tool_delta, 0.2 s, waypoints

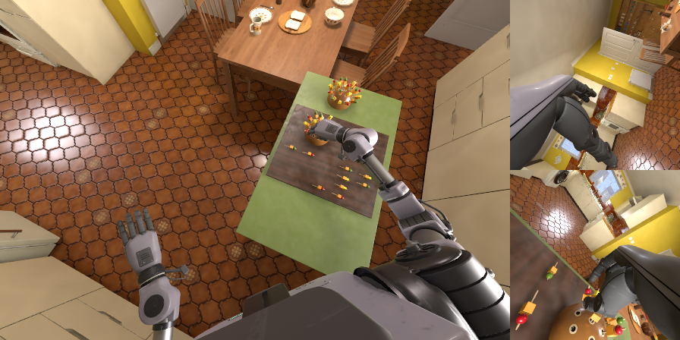R 280 708 408, -7 92 40, -87 -25 42, 15, tips 15 26 124, 22 67 125, 5 43 74, -11 40 66, -27 37 59. L -355 580 -4, -63 61 49, -1 62 -78, 96, tips 15 12 123, 26 -105 124, 5 -106 125, -16 -106 122, -40 -102 103. Base. Camera 840, 0 95 31, 100 0 0

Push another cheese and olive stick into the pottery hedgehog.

R512510505505512533499t500500500i500499500m500500500r500500500l500500500 L500500500m500500500 B500500500
